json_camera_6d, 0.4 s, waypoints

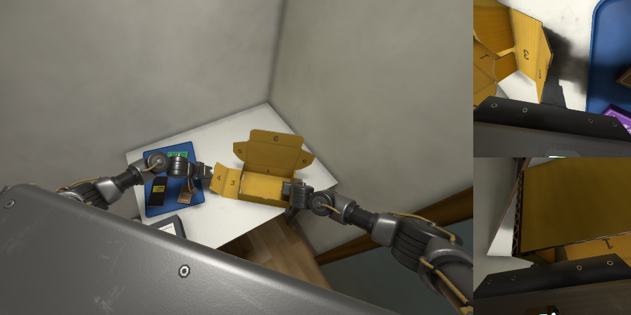R 246 125 881, 11 -3 99, -98 -16 11, 9. L -110 87 898, 51 24 83, -86 13 49, 0. Base. Head 18 56. Camera 826, 0 -56 -83
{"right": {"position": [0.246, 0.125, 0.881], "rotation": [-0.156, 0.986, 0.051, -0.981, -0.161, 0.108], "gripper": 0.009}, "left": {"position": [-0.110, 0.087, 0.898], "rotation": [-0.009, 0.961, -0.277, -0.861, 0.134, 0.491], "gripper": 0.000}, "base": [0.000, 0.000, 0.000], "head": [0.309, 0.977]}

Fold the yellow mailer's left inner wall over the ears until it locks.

{"right": {"position": [0.245, 0.126, 0.884], "rotation": [-0.155, 0.986, 0.060, -0.982, -0.161, 0.103], "gripper": 0.000}, "left": {"position": [-0.055, 0.075, 0.861], "rotation": [-0.038, 0.969, -0.245, -0.908, 0.069, 0.413], "gripper": 0.000}, "base": [0.000, 0.000, 0.000], "head": [0.306, 0.977]}
